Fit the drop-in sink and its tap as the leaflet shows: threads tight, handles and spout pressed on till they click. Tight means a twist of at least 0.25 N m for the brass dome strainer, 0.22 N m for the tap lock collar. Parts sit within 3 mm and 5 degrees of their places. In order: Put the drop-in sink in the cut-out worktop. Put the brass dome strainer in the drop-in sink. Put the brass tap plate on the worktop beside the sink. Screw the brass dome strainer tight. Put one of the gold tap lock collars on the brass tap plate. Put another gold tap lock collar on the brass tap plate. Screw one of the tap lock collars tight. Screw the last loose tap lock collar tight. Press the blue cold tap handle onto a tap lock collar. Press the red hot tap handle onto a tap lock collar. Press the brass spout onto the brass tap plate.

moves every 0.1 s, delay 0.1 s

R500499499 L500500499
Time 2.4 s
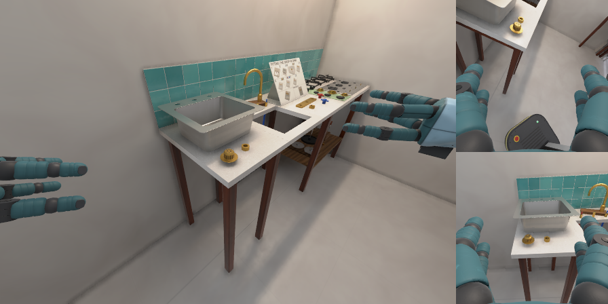C535 R566528326432507573573504568112t519434631i519566631m481566631r481434631e612595258 L444538289559550564580467451112t519566631i519434631m481434631r481566631e377577238 E496535

R500498499 L500498499
R500493499e500494500 L500493499e500494500
R500486499e500487500 L500486499e500487500
R500478498e500479500 L500478499e500479500
R500471498e501472501 L500471498e499471499
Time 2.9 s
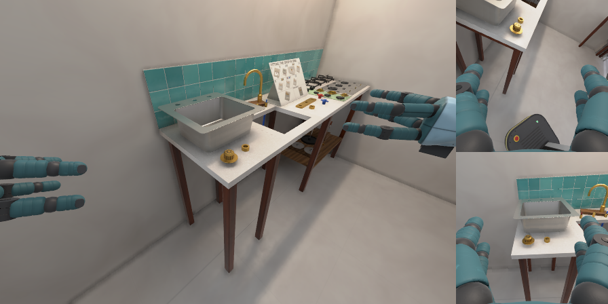C535 R566528326432507573573504568112t519434631i519566631m481566631r481434631e612593258 L444538289559550563580467451112t519566631i519434631m481434631r481566631e377575238 E496535

R500466498e503467501 L500466498e498465498
R500466499e503466501 L500466499e498465499
R500468499e502468501 L500468499e499467499
R500471499e500472500 L500471499e500472500
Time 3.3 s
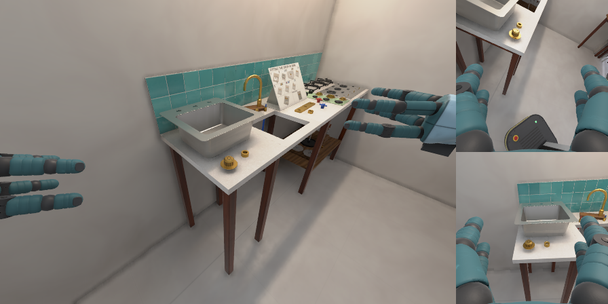C535 R566526326432507573573504568112t519434631i519566631m481566631r481434631e613592258 L444536289559550563581467451112t519566631i519434631m481434631r481566631e376573237 E496535

R500472499e499473500 L500472499e501473500
R500471499e500471500 L500471499e500472500
R500472499e499472500 L500472499e500473500
R500470499e500471500 L500471499e500471500
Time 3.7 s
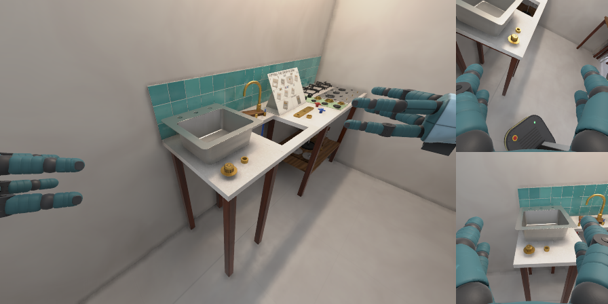C535 R566526326432507573573504568112t519434631i519566631m481566631r481434631e613592258 L444536289559550563581467451112t519566631i519434631m481434631r481566631e376573237 E496535

R500470499e500471500 L500470499e500471500
R500470499e500471500 L500470499e500471500
R500471498e500471500 L500470498e500471500
R500472498e500472500 L500471498e500472500
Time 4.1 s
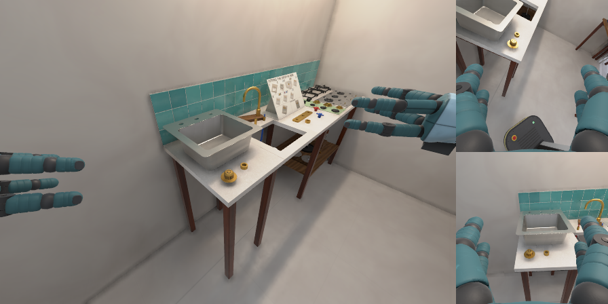C535 R566526326432507573573504568112t519434631i519566631m481566631r481434631e613593258 L444536289559550563580467451112t519566631i519434631m481434631r481566631e376574237 E496535

R500473498e499474500 L500473498e501474501
R500477499e497478498 L500478499e503480502
R500484499e496484498 L500485499e503488502
hold
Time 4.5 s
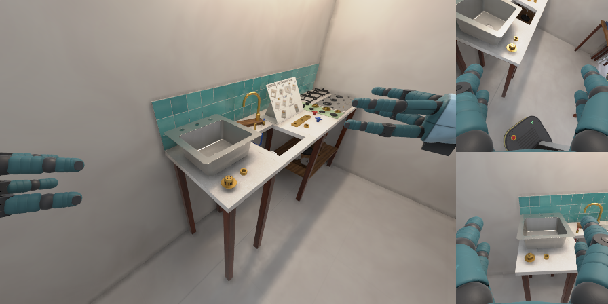C535 R566527326432507573573504568112t519434631i519566631m481566631r481434631e612593258 L444537289559550563580467451112t519566631i519434631m481434631r481566631e376575238 E496535

hold
hold
hold
R495506500497498499500t500504500i500496500m500496500r500504500 Lt500495500i500505500m500505500r500495500
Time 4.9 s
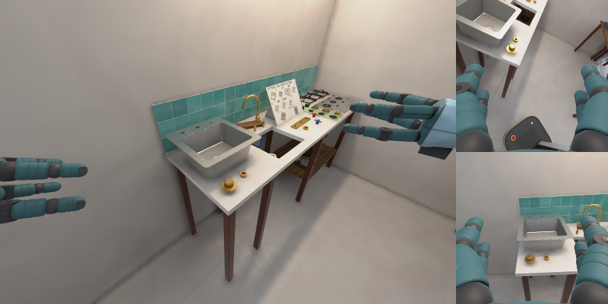C535 R566528326432507573573504568112t519434631i519566631m481566631r481434631e612595257 L444538289559550563580467451112t519566631i519434631m481434631r481566631e377577238 E496535

R489513502493497497500t500505500i500495500m500495500r500505500 Lt500488500i500512500m500512500r500488500
R481524504487495494500 Lt500488500i500512500m500512500r500488500
R476532506483494492500t500504500i500496500m500496500r500504500 Lt500489500i500511500m500511500r500489500
R474539506480495490500t500504500i500496500m500496500r500504500 Lt500489500i500511500m500511500r500489500
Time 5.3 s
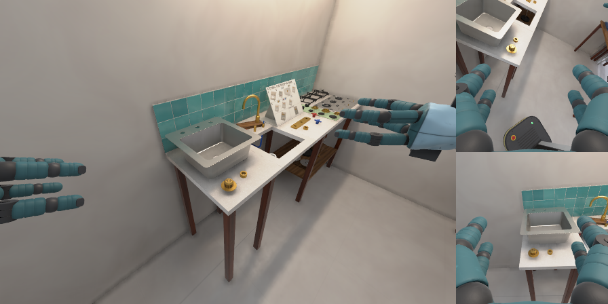C535 R562533327430516570571507570106t519439631i519561631m481561631r481439631e612593257 L444538289559550563581467451094t519555631i519444631m481444631r481556631e377577238 E496535

R475544505479498488500t500505500i500496500m500496500r500504500 Lt500489500i500511500m500511500r500489500
R478546504479501487500t500504500i500496500m500496500r500504500 Lt500489500i500511500m500511500r500489500
R481548504479503486500t500504500i500496500m500496500r500504500 Lt500489500i500511500m500511500r500489500
R485548503480506486500t500504500i500496500m500496500r500504500 Lt500496500i500509500m500509500r500491500
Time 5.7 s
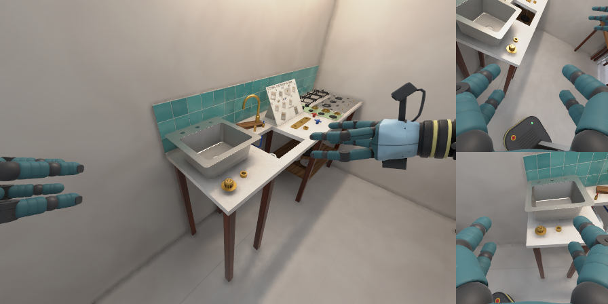C535 R553550329433543561572515568095t519445631i519556632m481556632r481444632e618585256 L444538289559550563581467451067t519540631i519458631m481458631r481542631e377577238 E496535

R488548503481508486500t500504500i500496500m500496500r500504500 Lt500496500i500504500m500504500r500496500
R492548502482511486500t500504500i500496500m500496500r500504500 Lt500499500
R496548502484513487500t500504500i500496500m500496500r500504500e508474501 Lt500491499i500512499m500512499r500488499
R499547502485515487500t500504500i500496500m500496500r500504500e505480505 Lt500499500i500501500m500501500r500499500
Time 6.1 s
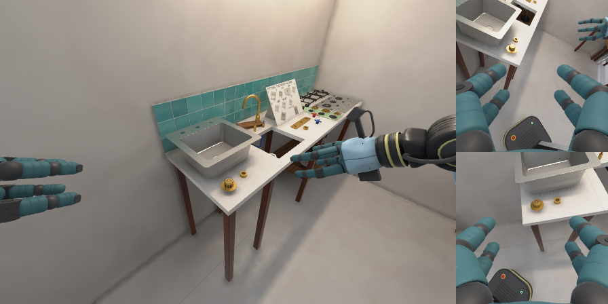C535 R550564331445562557579516559087t519449631i519552631m481552631r481448631e621578255 L444538289559550564581467451059t519537631i519462631m481462631r481538631e377577238 E496535

R502546502486516487500t500504500i500496500m500496500r500504500e500489511 Lt500490499i500515498m500515498r500485498
R505545501487517488500t500504500i500496500m500496500r500504500 Lt500503500i500497500m500497500r500503500
R507544501488518488500t500504500i500496500m500496500r500504500
R508543500489520489500t500504500i500496500m500496500r500504500
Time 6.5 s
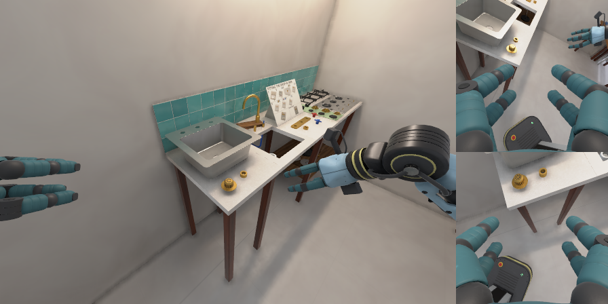C535 R552579332465577554590512542078t519454631i519548631m481548631r481452631e622573258 L444538289559550563581467451046t519532631i519470631m481470631r481530631e377576238 E496535

R510542500489521490500t500504500i500496500m500496500r500504500
R511541499490521490500t500504500i500496500m500496500r500504500 Li500498500m500498500r500502500
R512539498491520491500t500505500i500496500m500496500r500504500
R511533498493518492500t500505500i500496500m500496500r500504500
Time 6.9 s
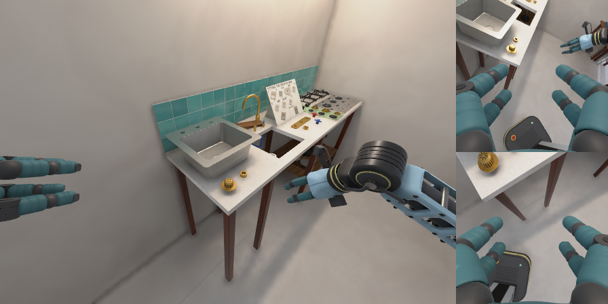C535 R556595332488586549599504516068t519459631i519543631m481543631r481457631e619577263 L444538289559550563581467451055t519536631i519465631m481465631r481535631e377576238 E496535

R509526498495515494500t500505500i500496500m500496500r500504500
R506516498t500505500i500496500m500496500r500504500
Rt500505500i500496500m500496500r500504500
Rt500505500i500496500m500496500r500504500
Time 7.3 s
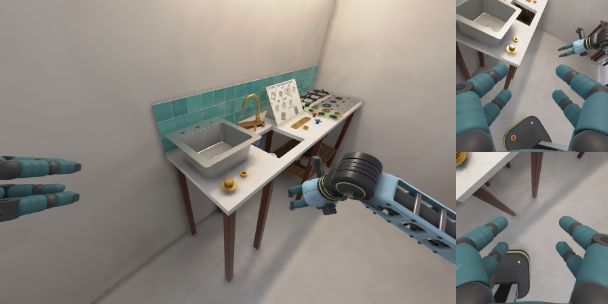C535 R558602331499589546600500503058t519465631i519539631m481539631r481461631e617579264 L444538289559550563580467451055t519536631i519464631m481464631r481536631e377576238 E496535

Rt500505500i500495500m500495500r500505500
Rt500505500i500495500m500495500r500505500
Rt500505500i500495500m500495500r500505500
Rt500506500i500495500m500495500r500505500
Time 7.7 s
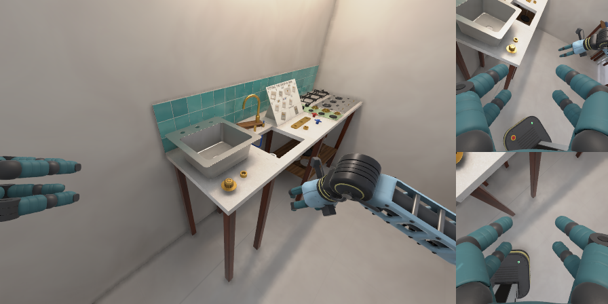C535 R558602331499589546600499503047t519471631i519534631m481534631r481466631e617579264 L444538289559550563580467451055t519536631i519464631m481464631r481536631e377576238 E496535

Rt500506500i500495500m500495500r500505500
R500499498t500506500i500495500m500495500r500505500 L501499498
Rt500506500i500494500m500494500r500506500
Rt500506500i500494500m500494500r500506500
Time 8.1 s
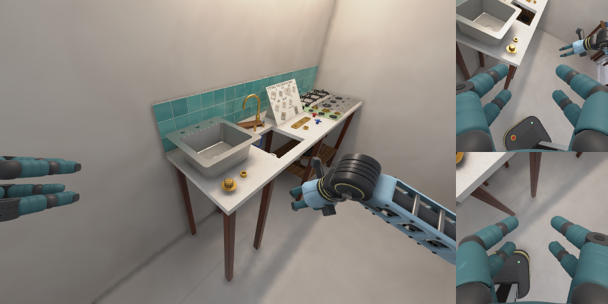C535 R558602331499589546600499503034t519478631i519529632m481529632r481471632e617579264 L444538289559550563581467451055t519536631i519464631m481464631r481536631e377576238 E496535

Rt500506500i500494500m500494500r500506500
Rt500506500i500494500m500494500r500506500
Rt500506500i500494500m500494500r500506500 L500500498
Rt500506500i500494500m500494500r500506500
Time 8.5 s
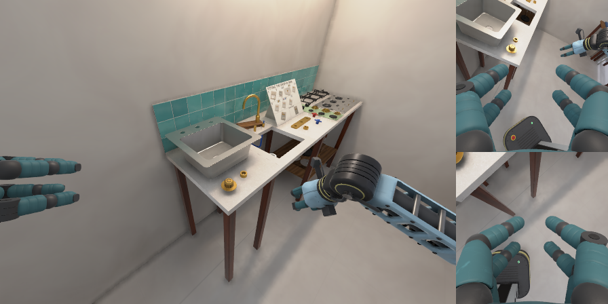C535 R558602331499589546600499503021t519485631i519522632m481522632r481478632e617579264 L444538288559550563580467451055t519536631i519464631m481464631r481536631e377576238 E496535

Rt500505500i500494500m500494500r500506500
Ri500494500m500494500r500506500 L501500500
Ri500494500m500494500r500506500 L502502503499499501500e500497502
Ri500494500m500494500r500506500 L504505507497499502500e499494504
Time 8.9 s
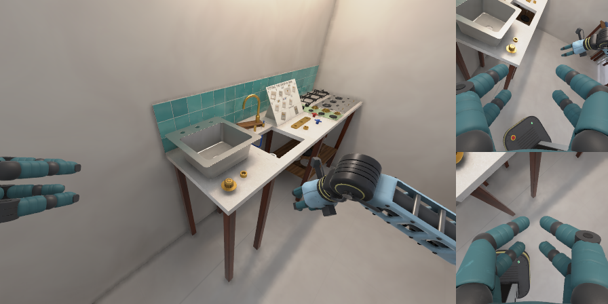C535 R558602331499589546600499503010t519490631i519516632m481516632r481484632e617579264 L444538289559550563581467451055t519536631i519464631m481464631r481536631e377576238 E496535

Rt500501499i500497499m500497499r500503499 L506509512495498503500e499490506
Rt500500499i500497500m500497500r500503500 L507513517493497504500e498487507
Ri500497500m500497500r500503500 L507517521492495505500e498483507
Rt500499500i500498500m500498500r500502500 L506522524491493507500e497481507
